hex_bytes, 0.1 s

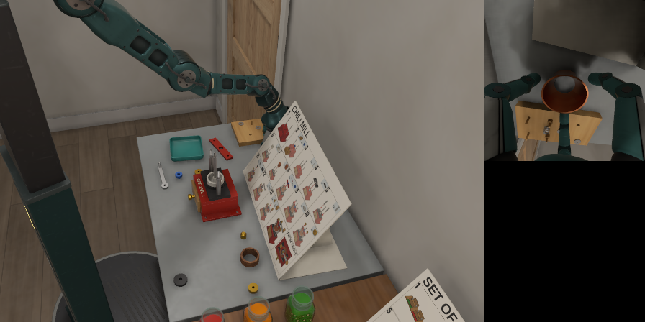R 136 983 1171, 0 100 0, -100 0 7, 88, tips 0 -52 152, 45 26 153, -45 26 152. Base. Camera 1025, 2 67 74, 100 -3 0

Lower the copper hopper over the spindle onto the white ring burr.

8017FE80980080080067F800800800800800800800800800800800800
